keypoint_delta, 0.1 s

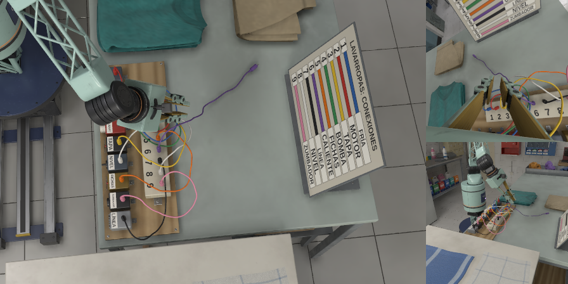R -35 1509 644, 46 83 32, -19 45 -87, 20. Base. Camera 1686, 4 94 34, 100 -4 0

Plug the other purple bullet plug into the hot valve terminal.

R513504515510488506502496513 B500500500
